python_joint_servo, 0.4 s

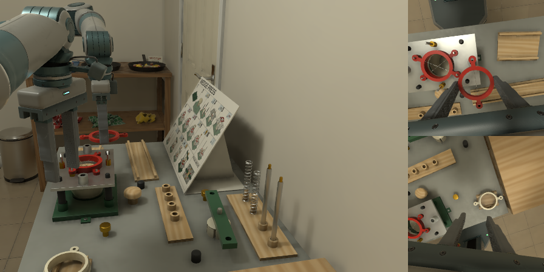R joints 100 57 -80 131 -74 99 -73, 441 -264 1017, 0 1 -100, -50 -86 -1, 52. L joints 106 31 -101 117 100 -81 86, 512 101 953, 1 0 -100, -2 100 0, 87. Torso joints 647. Base. Camera 536 -932 1326, 25 90 -35, 97 -25 4
right.servo_j([1.738, 0.990, -1.397, 2.292, -1.296, 1.731, -1.280])
right.gripper.move(0.052)
left.servo_j([1.842, 0.533, -1.768, 2.048, 1.743, -1.418, 1.497])
left.gripper.move(0.087)
torso.move(0.647)
base.move(0.000, 0.000, 0.000)

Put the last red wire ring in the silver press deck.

left.servo_j([1.850, 0.320, -1.711, 2.053, 1.781, -1.402, 1.700])
left.gripper.move(0.077)
